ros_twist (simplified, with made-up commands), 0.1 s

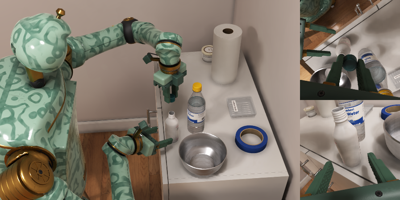R 418 137 855, 71 58 -40, 64 -77 2, 68. L 458 193 989, 1 0 -100, 74 67 1, 26. Camera 396 -792 1870, -1 74 -67, 100 -4 -5

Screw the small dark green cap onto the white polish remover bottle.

right_twist: {linear: {x: 0.000, y: 0.000, z: 0.000}, angular: {x: 0.00, y: 0.00, z: 0.00}}
right_gripper: {position: 0.068}
left_twist: {linear: {x: 0.050, y: -0.123, z: -0.008}, angular: {x: 0.00, y: 0.00, z: 0.00}}
left_gripper: {position: 0.000}
